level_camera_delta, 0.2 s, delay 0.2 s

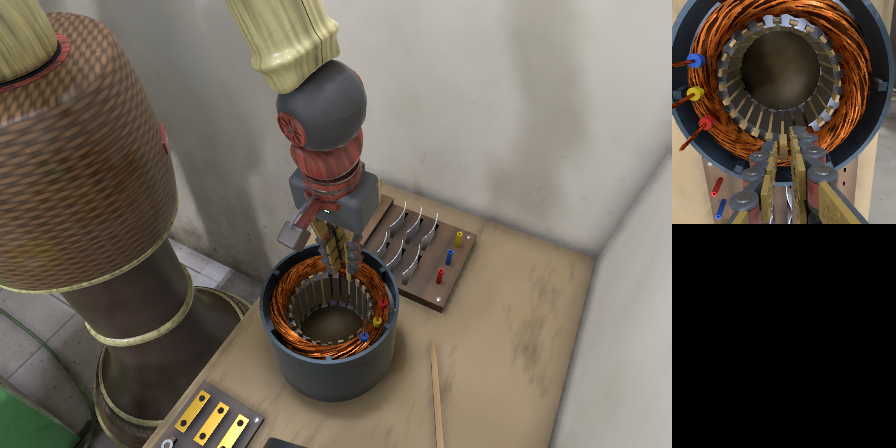R -9 516 376, 5 99 10, -87 0 49, 11. Camera 684, -3 76 65, 100 4 0

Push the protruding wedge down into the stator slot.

R500489493493500503489
